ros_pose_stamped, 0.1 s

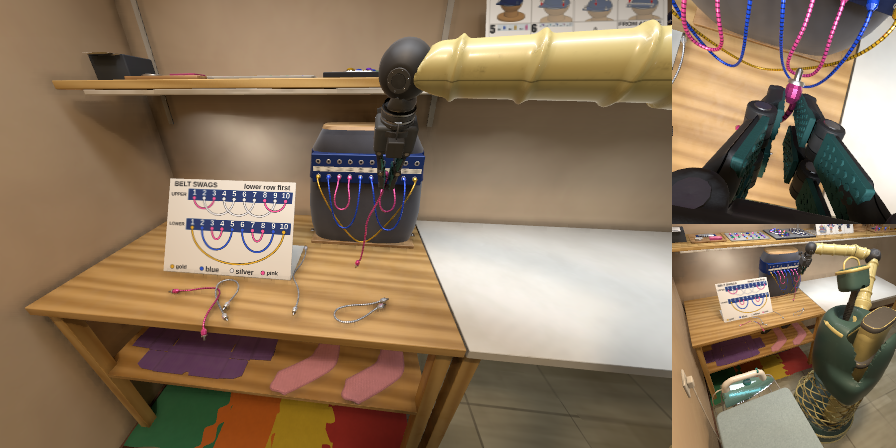R 665 -223 1125, 42 -11 -90, -27 -96 -1, 11. Head -9 28. Camera 141 -15 1289, 87 -14 -47, -16 -99 0
pose: {position: {x: 0.6653, y: -0.2235, z: 1.1251}, orientation: {x: 0.965, y: -0.135, z: 0.223, w: 0.028}}
gripper: {position: 0.0113}
head: {pan: -0.157, tilt: 0.489}

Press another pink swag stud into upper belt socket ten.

pose: {position: {x: 0.6538, y: -0.2859, z: 1.1238}, orientation: {x: 0.964, y: -0.134, z: 0.227, w: 0.032}}
gripper: {position: 0.0000}
